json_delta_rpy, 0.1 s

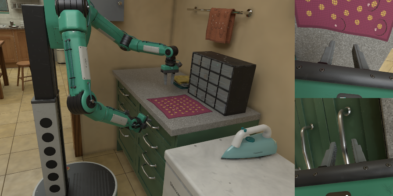R 475 -86 793, 69 60 -40, 45 7 89, 34. L 639 55 1014, 0 -1 -100, -99 -17 0, 39. Base. Camera 151 -1316 1485, 23 90 -38, 97 -23 5

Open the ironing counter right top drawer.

{"right": {"grip": 0.00}}
